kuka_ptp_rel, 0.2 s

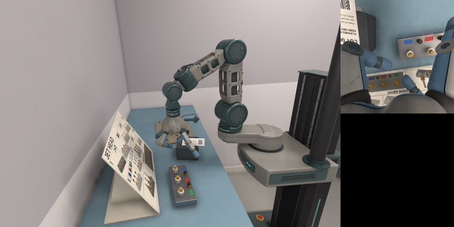R joints 11 -23 -4 129 0 55 -29, 489 28 123, 0 0 -100, 75 66 0, 33, tips 0 -26 128, 124 0 138, 0 26 128, -124 0 138. Torso joints 593. Base. Camera 521 764 568, -2 -94 -35, -100 5 -6

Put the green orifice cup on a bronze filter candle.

PTP_REL {A1 0.57, A2 0.11, A3 -0.02, A4 0.33, A5 -0.01, A6 -0.31, A7 -0.67}
GRIP(33.5)
